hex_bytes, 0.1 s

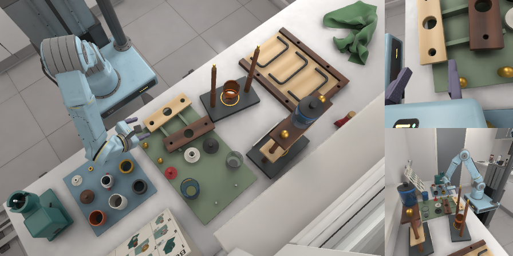R -226 987 350, 63 60 50, 62 0 -78, 72. Base. Camera 1055, -5 93 35, 100 5 0

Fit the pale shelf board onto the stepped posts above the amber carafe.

7E97F586680080080001A800800800
